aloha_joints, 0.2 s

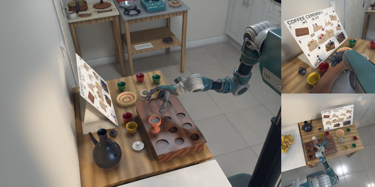R joints -8 16 -4 128 -21 -73 95, 496 -257 1032, 68 17 -72, 32 -94 8, 88, tips 15 -5 124, 23 98 125, 6 98 125, -10 40 62, -22 40 56. Torso joints 848. Base. Camera 775 615 1836, -19 -76 -63, -96 28 -6
[-0.137, 0.286, -0.061, 2.233, -0.371, -1.274, 1.661, 0.91, 0.015, -0.005, 0.124, 0.023, 0.098, 0.125, 0.006, 0.098, 0.125, -0.010, 0.040, 0.062, -0.022, 0.040, 0.056, 0.848, 0.000, 0.000, 0.000]

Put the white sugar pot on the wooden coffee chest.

[-0.159, 0.306, 0.046, 2.220, -0.332, -1.304, 1.683, 0.91, 0.015, -0.004, 0.124, 0.023, 0.098, 0.125, 0.006, 0.098, 0.125, -0.010, 0.040, 0.064, -0.022, 0.040, 0.058, 0.848, 0.000, 0.000, 0.000]
